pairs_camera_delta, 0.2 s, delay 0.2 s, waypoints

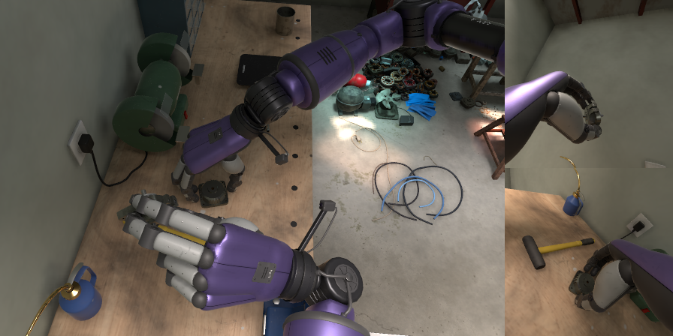R -115 59 1116, -4 58 81, -98 15 -15, 80, tips 27 26 218, 42 133 220, 10 132 219, -18 75 100, -39 72 91. L -161 76 666, -89 -32 33, 32 10 94, 70, tips 25 -32 218, 42 -130 219, 11 -126 219, -18 -75 98, -39 -73 89. Camera 981, 3 -58 -81

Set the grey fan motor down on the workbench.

R: position x=+1 y=-2 z=-3 rotation rx=-0.1 ry=+0.3 rz=-0.2 grip=+8 thumb thumb_x=+0 thumb_y=-2 thumb_z=+0 index index_x=+0 index_y=+6 index_z=+0 middle middle_x=+0 middle_y=+6 middle_z=+0 ring ring_x=+0 ring_y=-5 ring_z=+12 little little_x=+2 little_y=-4 little_z=+11 | L: position x=+1 y=-2 z=+0 rotation rx=+0.5 ry=+0.3 rz=-0.2 grip=-14 thumb thumb_x=+6 thumb_y=-51 thumb_z=-14 index index_x=-3 index_y=+27 index_z=-6 middle middle_x=+0 middle_y=+21 middle_z=-7 ring ring_x=-1 ring_y=-1 ring_z=+0 little little_x=+1 little_y=+1 little_z=+0
